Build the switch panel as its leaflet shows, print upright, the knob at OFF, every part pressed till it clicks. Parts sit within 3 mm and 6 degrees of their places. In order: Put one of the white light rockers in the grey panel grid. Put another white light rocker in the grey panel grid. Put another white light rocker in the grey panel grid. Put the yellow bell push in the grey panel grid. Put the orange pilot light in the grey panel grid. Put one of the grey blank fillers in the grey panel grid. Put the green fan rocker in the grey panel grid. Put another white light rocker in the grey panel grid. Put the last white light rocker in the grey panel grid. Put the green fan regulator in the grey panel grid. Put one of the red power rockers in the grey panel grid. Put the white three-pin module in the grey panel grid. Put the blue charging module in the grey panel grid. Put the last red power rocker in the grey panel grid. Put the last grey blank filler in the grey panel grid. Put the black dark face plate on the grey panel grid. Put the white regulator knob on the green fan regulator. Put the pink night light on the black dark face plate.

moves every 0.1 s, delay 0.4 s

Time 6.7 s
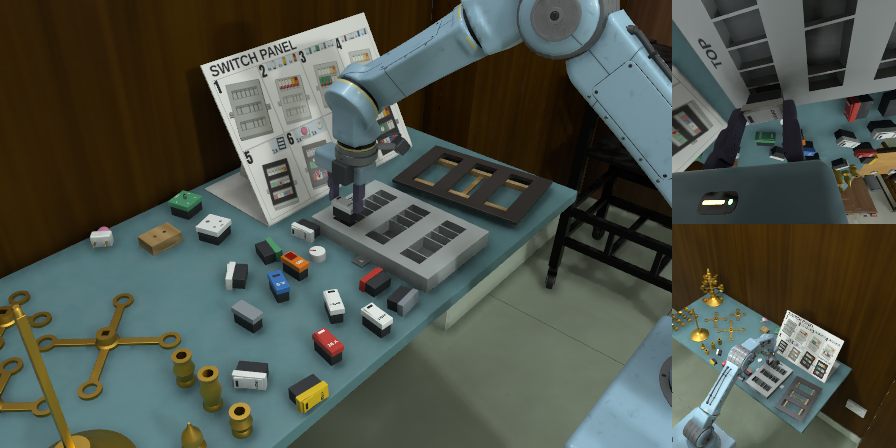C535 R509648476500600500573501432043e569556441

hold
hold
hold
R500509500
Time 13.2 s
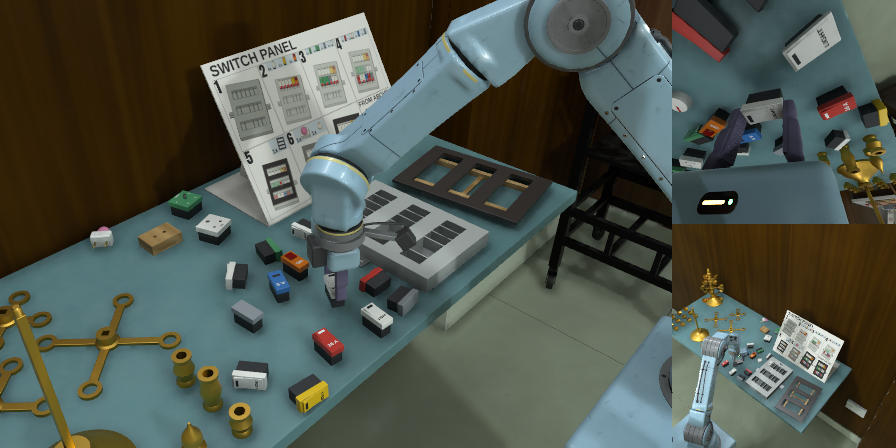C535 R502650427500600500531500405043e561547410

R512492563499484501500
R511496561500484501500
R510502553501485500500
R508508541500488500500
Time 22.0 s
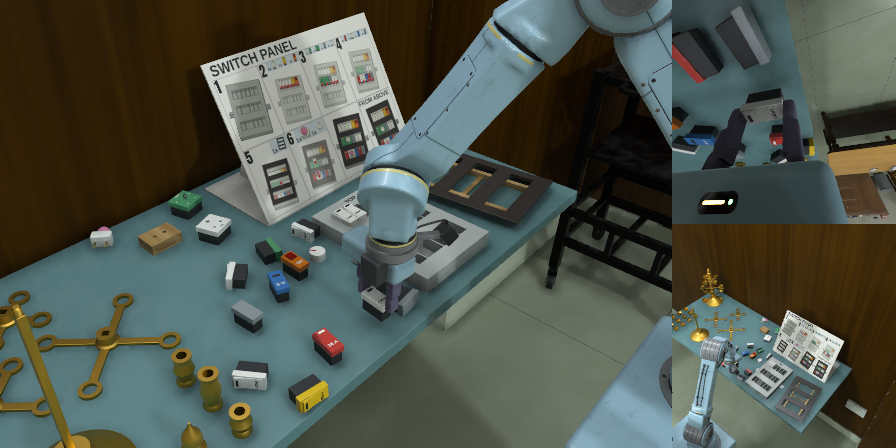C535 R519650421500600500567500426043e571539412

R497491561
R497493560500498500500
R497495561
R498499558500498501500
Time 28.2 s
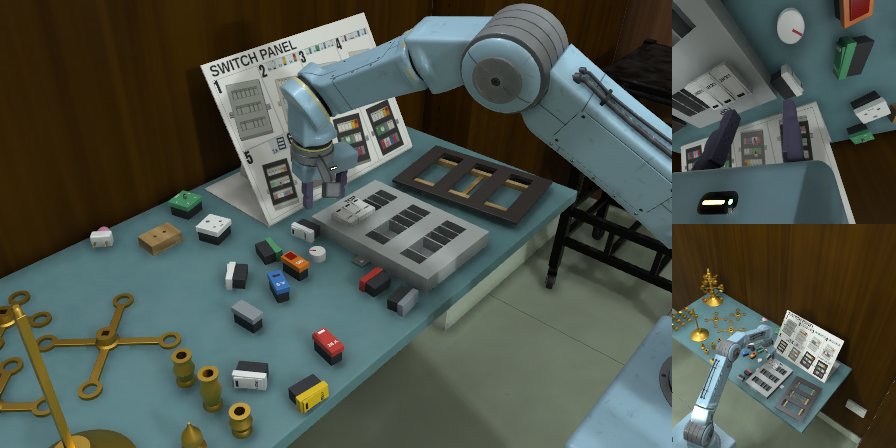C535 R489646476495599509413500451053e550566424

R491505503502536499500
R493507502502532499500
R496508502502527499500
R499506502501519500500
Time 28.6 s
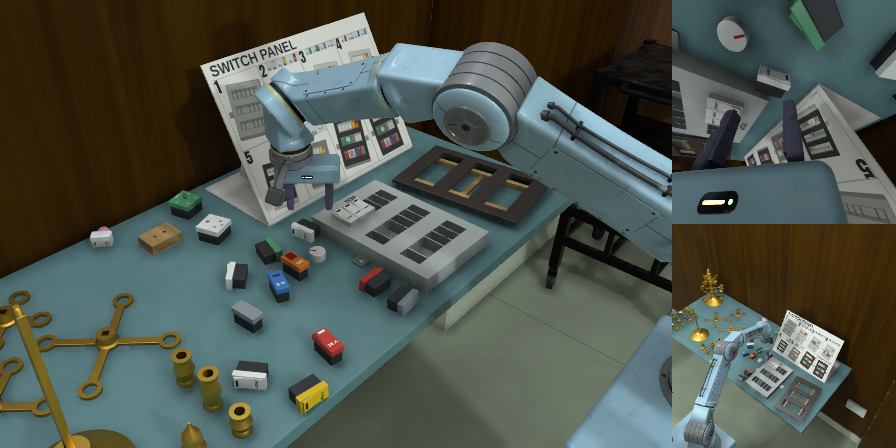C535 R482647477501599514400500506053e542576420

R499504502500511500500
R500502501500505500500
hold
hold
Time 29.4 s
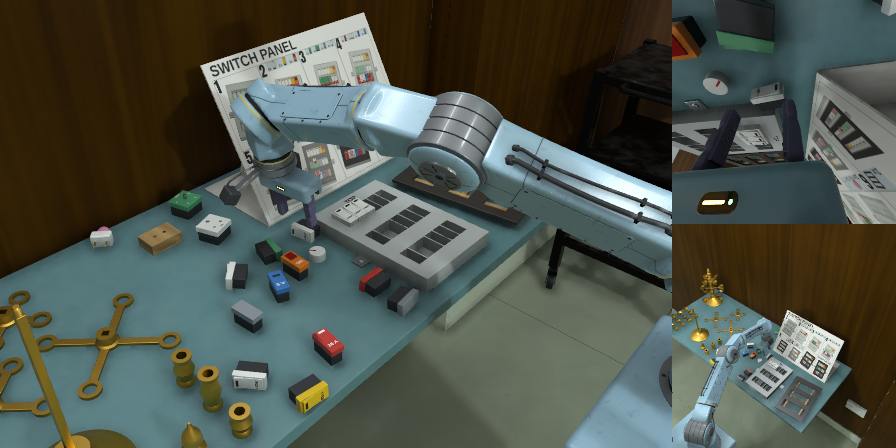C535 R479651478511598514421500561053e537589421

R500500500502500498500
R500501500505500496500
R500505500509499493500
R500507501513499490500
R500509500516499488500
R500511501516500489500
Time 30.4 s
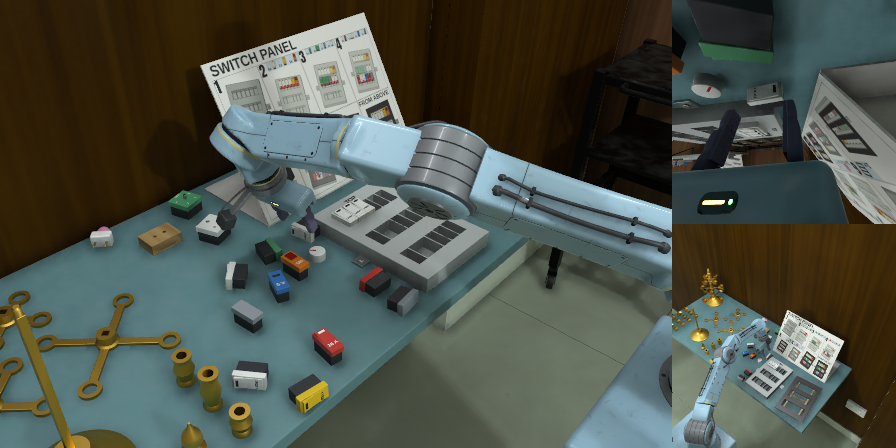C535 R479654478526590535420500560053e533597416

R501505500500500500500
R501501499500500500481
hold
hold
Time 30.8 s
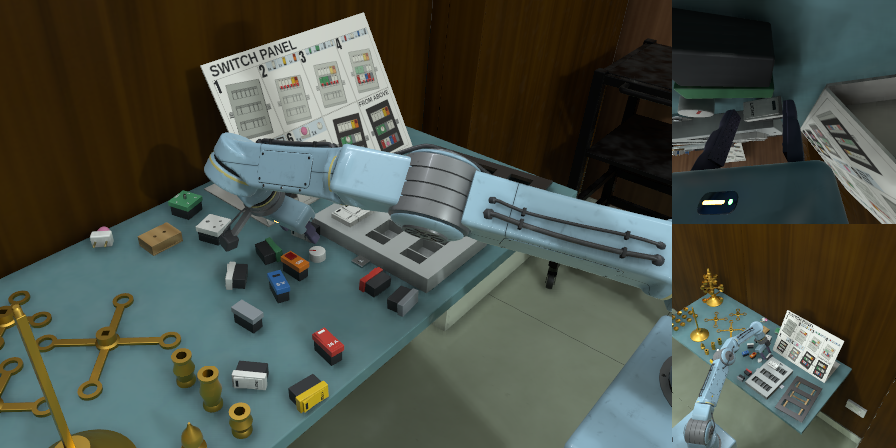C535 R480660479531585542420500560053e531604414

hold
hold
hold
hold
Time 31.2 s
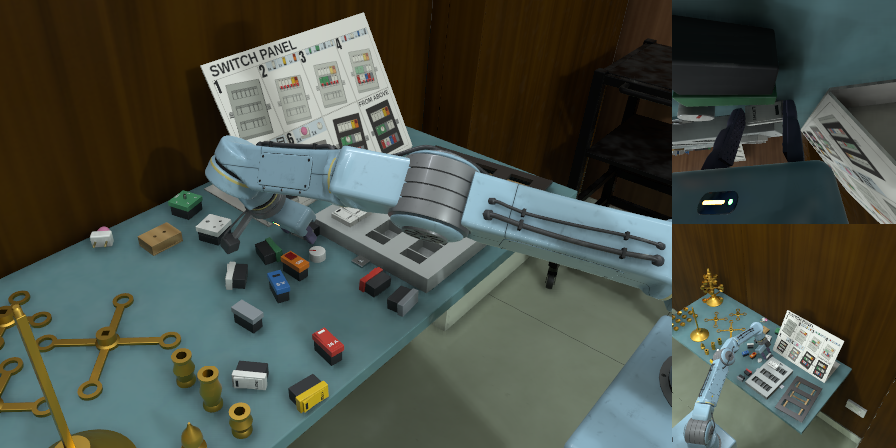C535 R480661479532585542420500560044e531604413

hold
R499492499
R498483497499500501500
R498472496495500505500
R502466498489501509500
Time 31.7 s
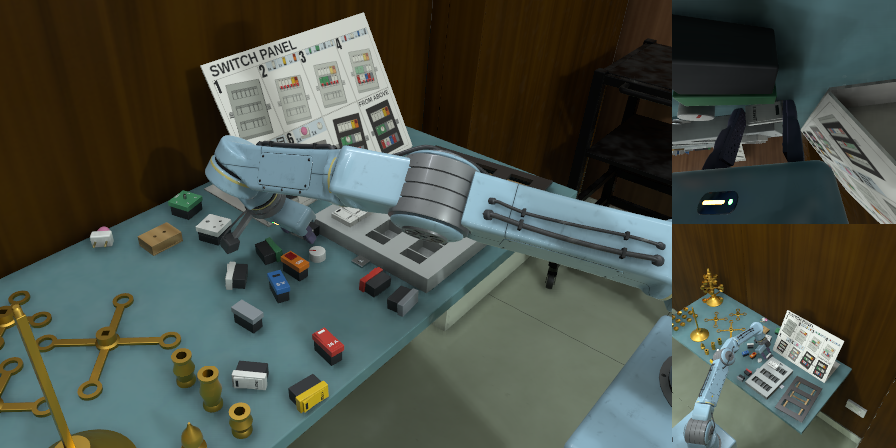C535 R480661479532585541420500560043e531604413

R513468505480502515500
R524477512472503521500e529445527
R531483517469503524500
R533486518469503525500
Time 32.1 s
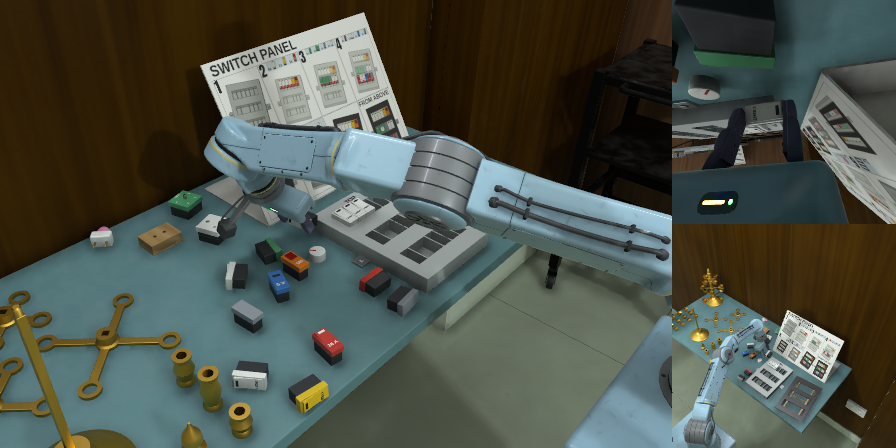C535 R479652478527589537420499560043e532599413

R534488519469503526500
R535490519469503526500
R534494519470503526500
R532497518471503526500
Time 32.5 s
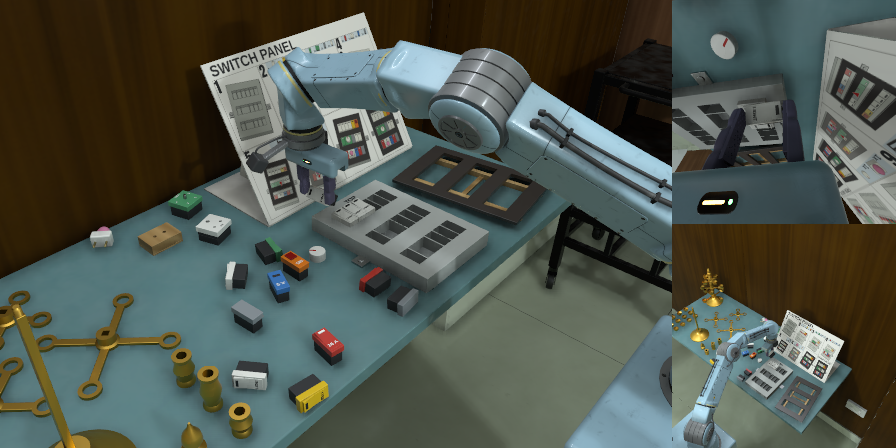C535 R490643483499600498423500563043e543577424

R527502515474502523500
R520507512479502519500
R510511506488501511500
R504512502495501505500
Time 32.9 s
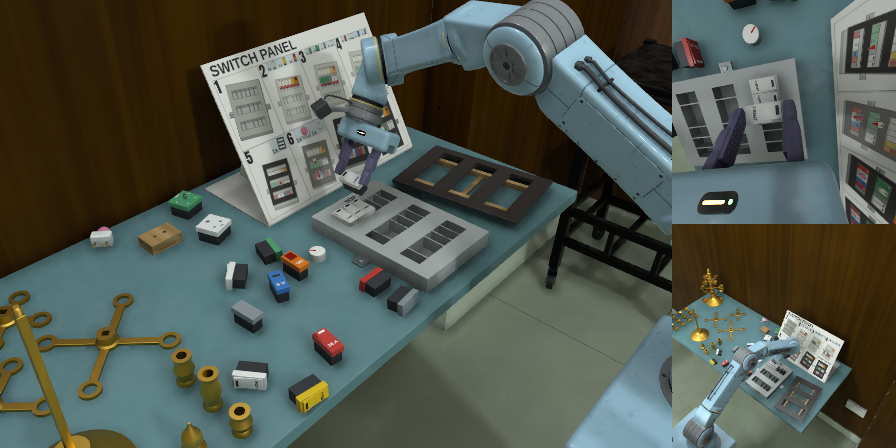C535 R504639491462582458425500567043e563569446

R500507499
hold
hold
hold
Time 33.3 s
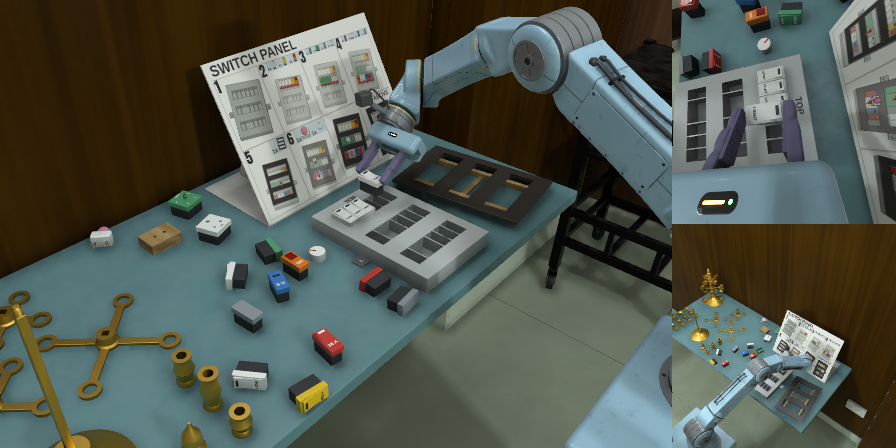C535 R512642495444558441427500568043e575575462

R500501500
hold
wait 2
R499501500500499500500
R499504499
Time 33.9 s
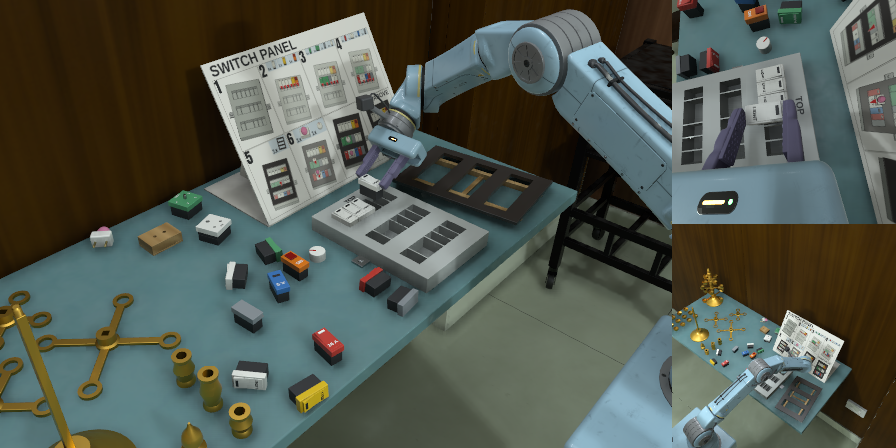C535 R512644495444557441427500569043e575576463

R499509499
R500514499
R500517500
R500516500
R500508500
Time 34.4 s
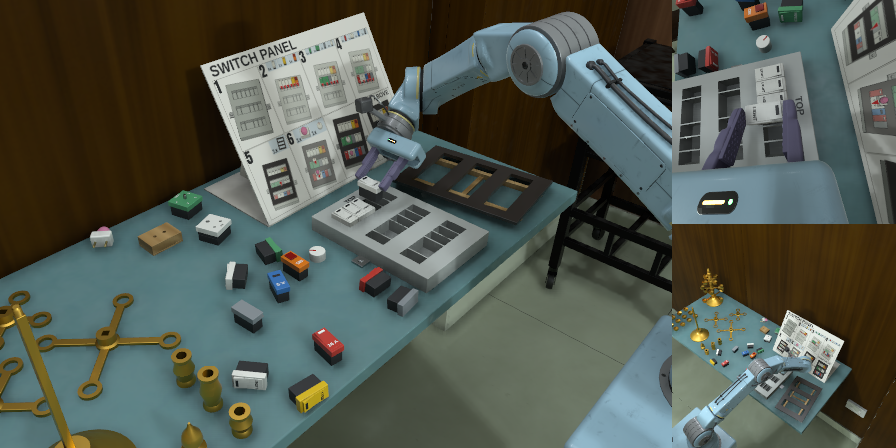C535 R511645495444557440427500568043e575577463

R500504500
hold
hold
R500509500
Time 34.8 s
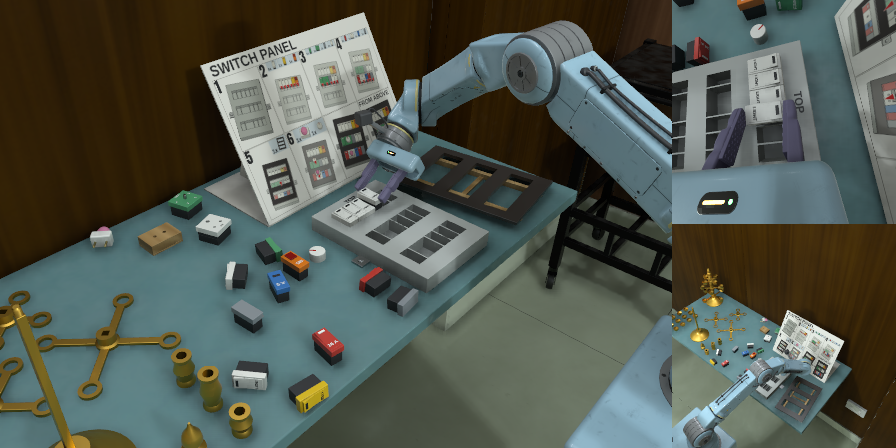C535 R511651495444557440427500568043e574581464

R500515499
R500517499
R500518499
R500518499
hold
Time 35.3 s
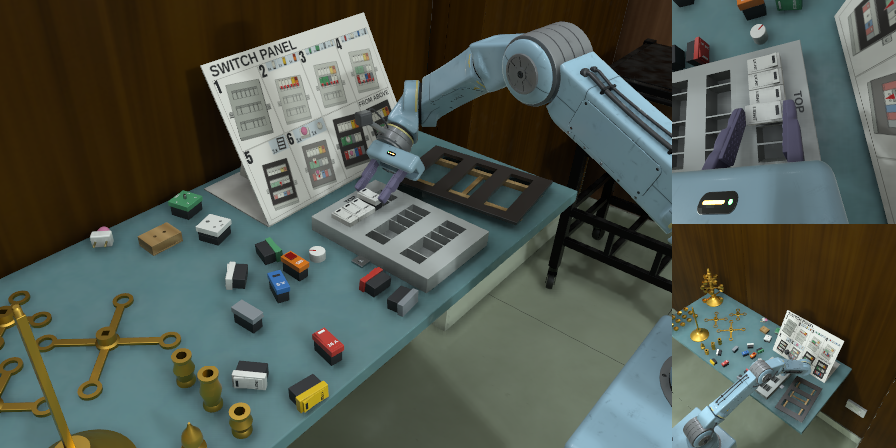C535 R511652495444557440427500568043e574581465

hold
R500508500
R500502500
R500501500
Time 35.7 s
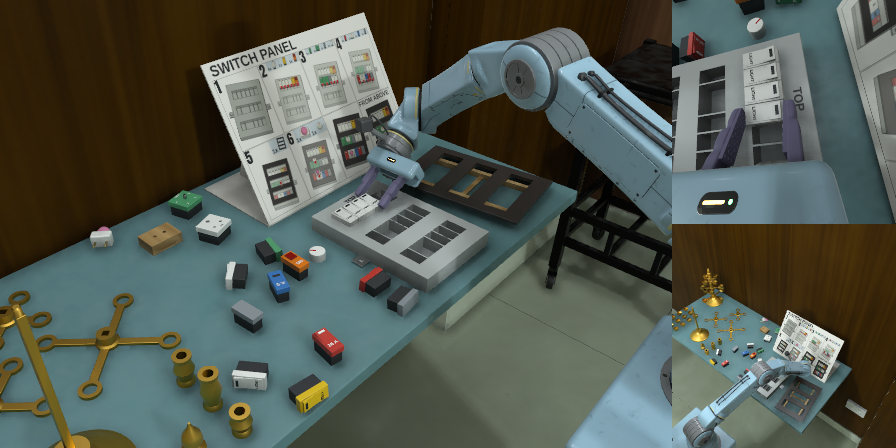C535 R511654495444556439427500568043e574584466

R500500500502500499510
R500500500502500499509
R500500500501500500500
hold
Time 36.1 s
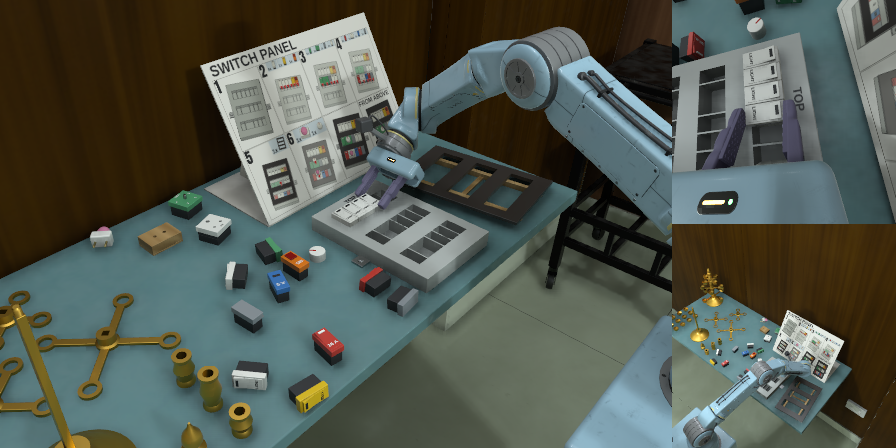C535 R511654495444556439427500568043e574583465

hold
hold
R500491500
R498483497501498499500
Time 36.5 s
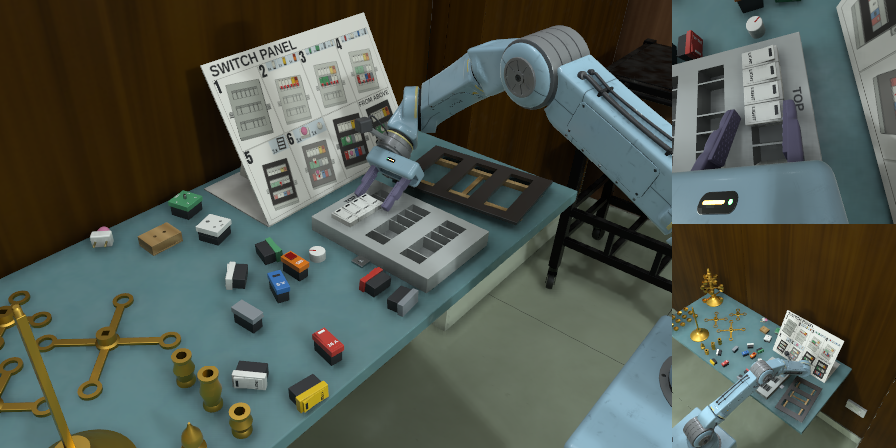C535 R511654495444557440427499568053e574582465

R494476480506490495500
R489478461512481491500
R485481442516477490500
R485488432517475490500
R486494427518475491500
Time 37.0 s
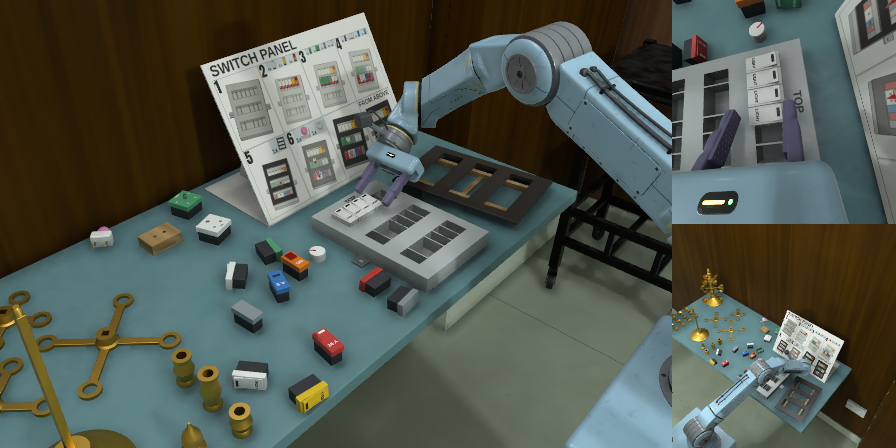C535 R511650495445558440426499567053e574580464

R486497428518476493500e478470438
R487498428518477496500
R487499428518477497500
R488500428518477498500
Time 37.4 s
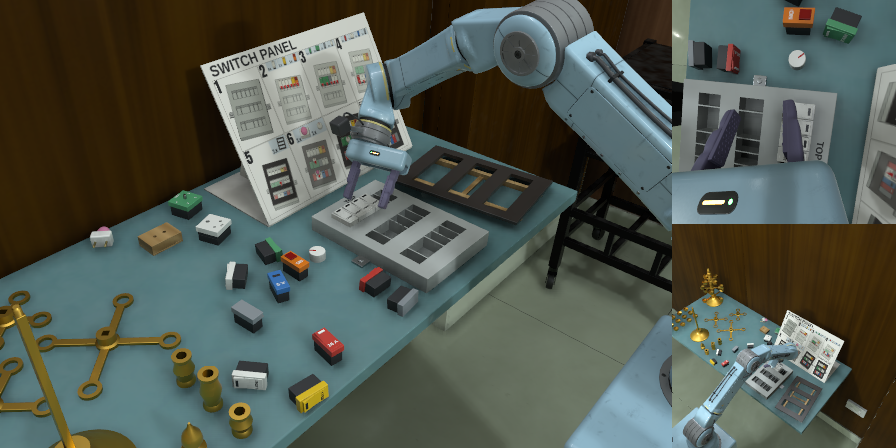C535 R505643472473576441409499541053e565566447

R488502427518477500500
R489504427518477502500
R490505428518477504500
R490507429518477505500
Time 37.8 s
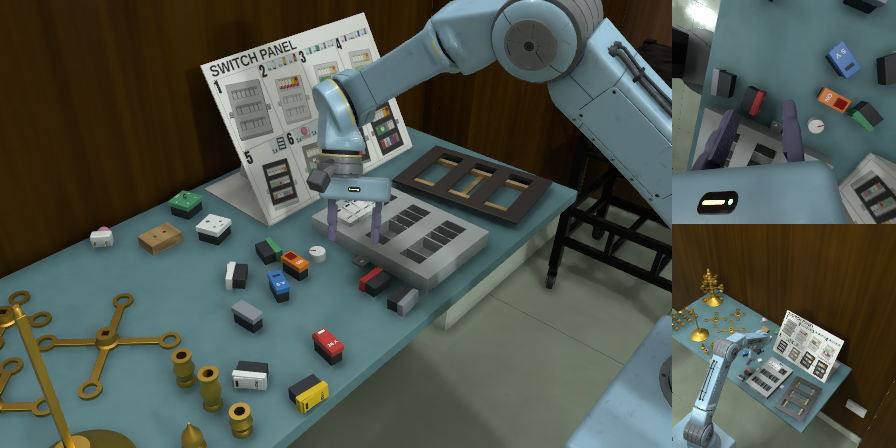C535 R500642441496591459400499507053e558554420

R491509432517477507500
R492512440516479508500
R494513452513482507500
R497513469509486505500
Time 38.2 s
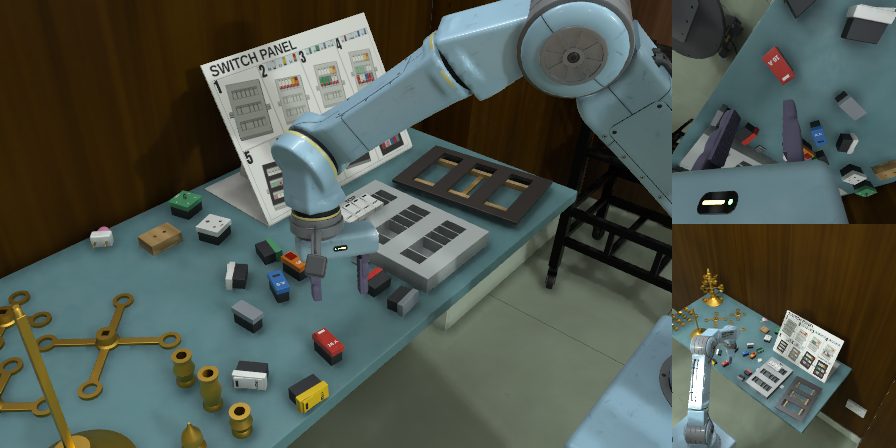C535 R495643410503599486404499472053e557548394

R499511485506491504500
R500506495
hold
R500500500500500500500
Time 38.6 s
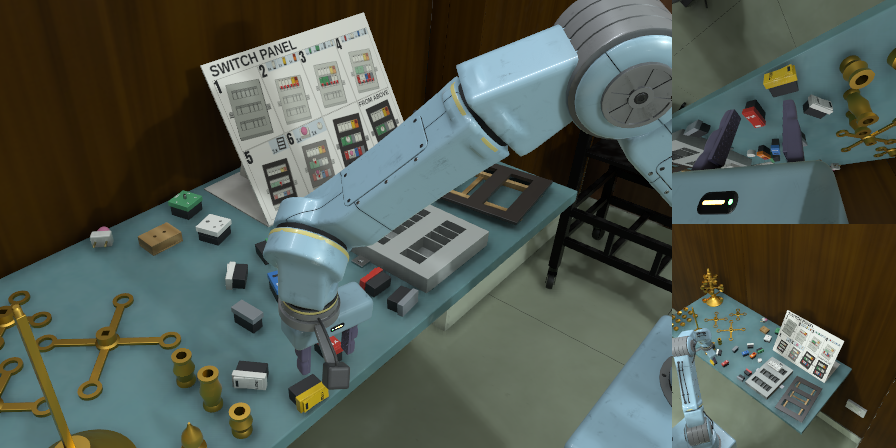C535 R491648384493599509418500443053e558547372

R500500500
hold
hold
hold
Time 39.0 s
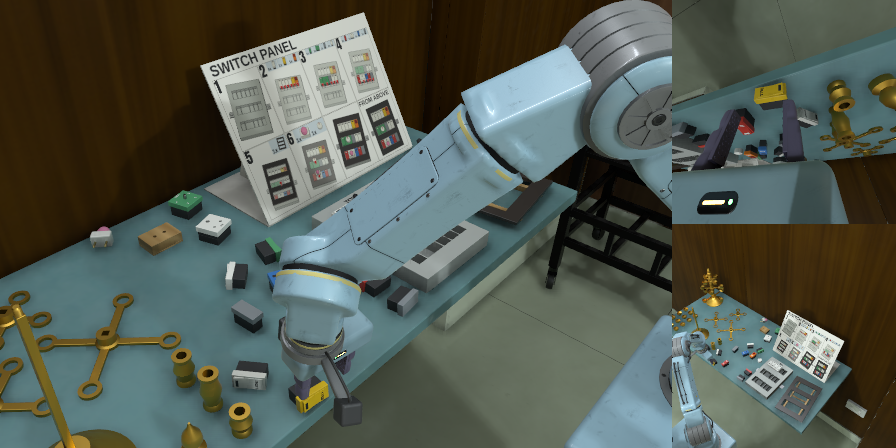C535 R491651380489598514422500437053e559548368

hold
R500501500502500502500
R500502500504500504500
R499504500509500507500
R498507500513501510500
R498510499515501512500
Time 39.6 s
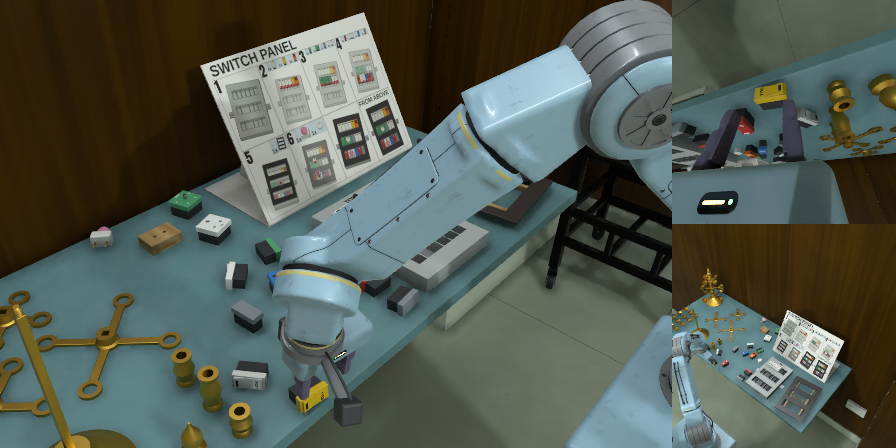C535 R491651380489598514422500437053e559548368

R498511501515501512500
R497514503511501509500
R496516504505500505500
R497514505502500502500
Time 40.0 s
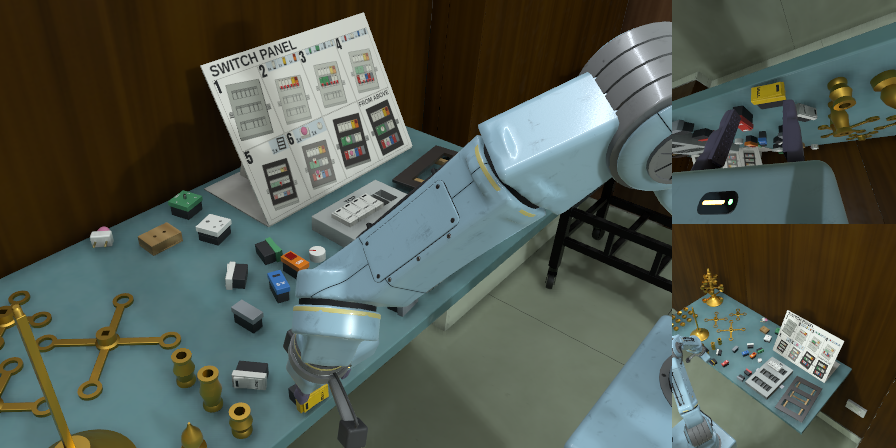C535 R490653379477593528422500437053e560550358

R498509503501500500495
R499504501
R500502502500500500481
R501500501
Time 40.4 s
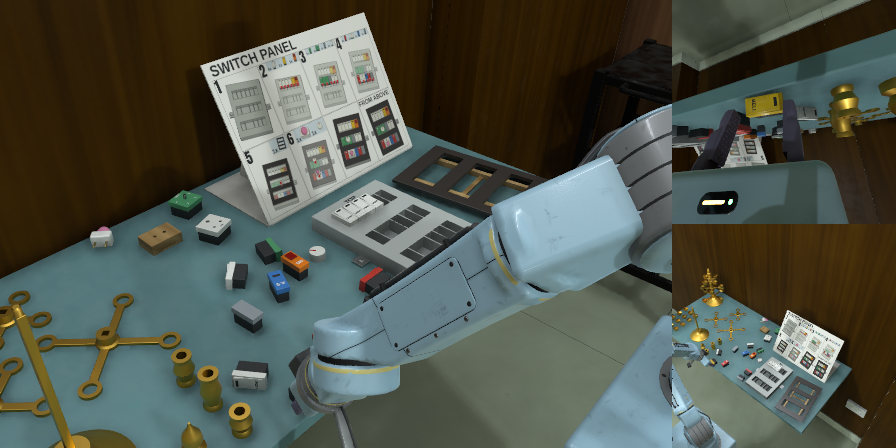C535 R489659381468586540422499438053e561558343

hold
hold
hold
hold
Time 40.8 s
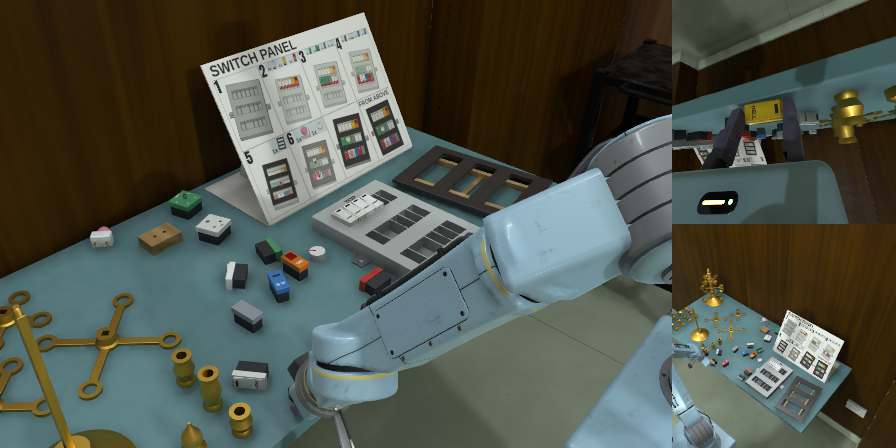C535 R489661381468585541422500438044e560560342

hold
hold
R500493500
R501484503
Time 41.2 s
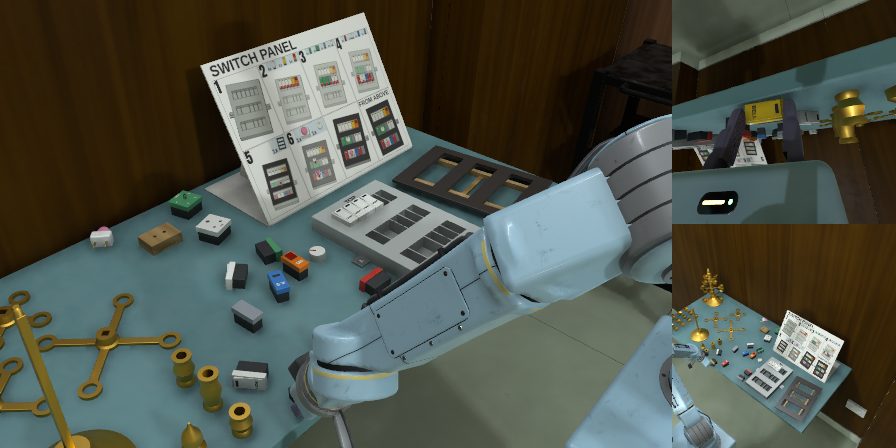C535 R489661382468586540422500438043e560560342

R504476517
R508474534499501499500
R511476550496505497500
R512481557492509495500
R512484560488513493500e496483559
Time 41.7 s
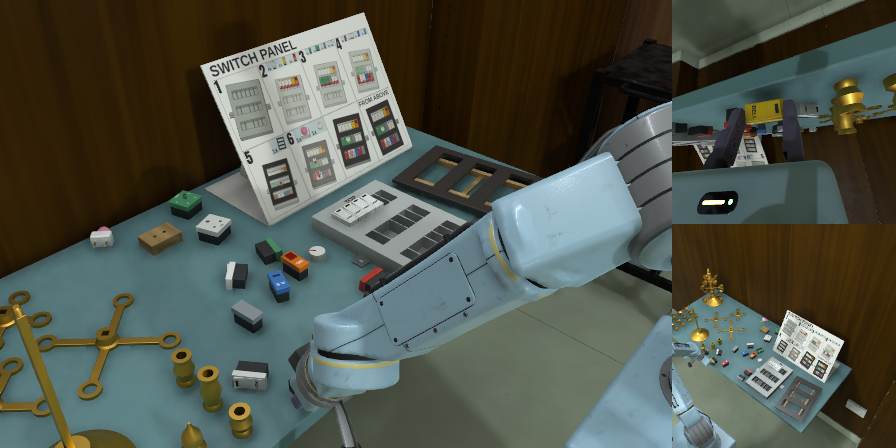C535 R489656383468586540422500438043e561558343

R512487559486515491500e495491555
R512489557484517491500e492498552
R511490559481519492500e492502555
R512491559479520493500e492505559
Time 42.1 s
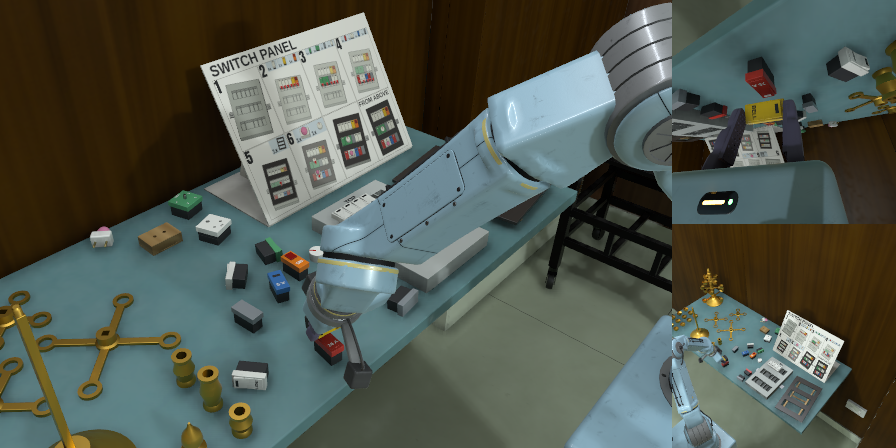C535 R494647405476590536416499446043e562547361

R512492558479520495500
R513492560477521496500
R513494560476522498500
R513495560475524500500
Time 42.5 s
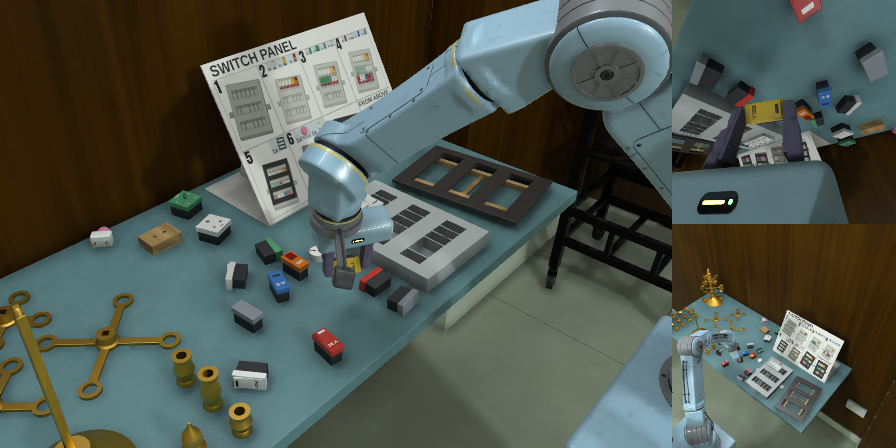C535 R499642430495599515405500470043e559545384

R513496558475523502500
R514497559475524504500
R514498558474525507500
R514500556475525510500
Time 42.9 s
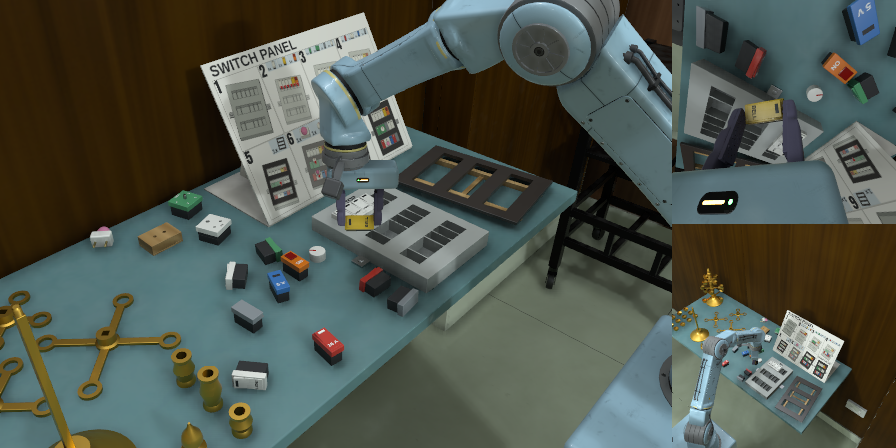C535 R505639456499598482400500502043e557551411

R514503554476525512500
R512506544478524513500
R509510532482521512500
R505513519488514509500
